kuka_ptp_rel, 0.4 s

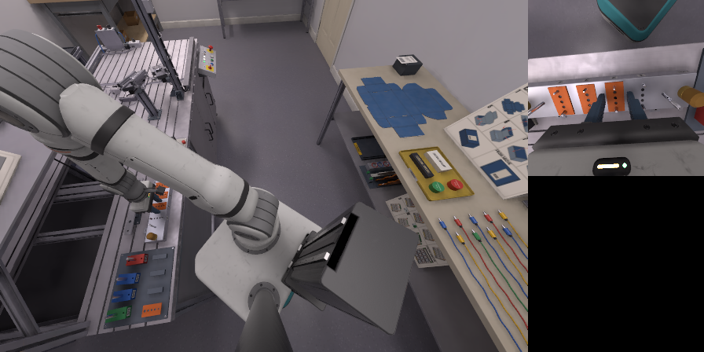R joints -20 36 124 0 20 -23, 463 146 36, 0 0 -100, -68 74 0, 39. Torso joints 517. Base. Camera -40 97 734, 28 -40 -87, -82 -57 0

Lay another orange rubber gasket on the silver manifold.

PTP_REL {A1 -0.23, A2 -2.08, A3 0.40, A4 -0.07, A5 1.62, A6 0.30}
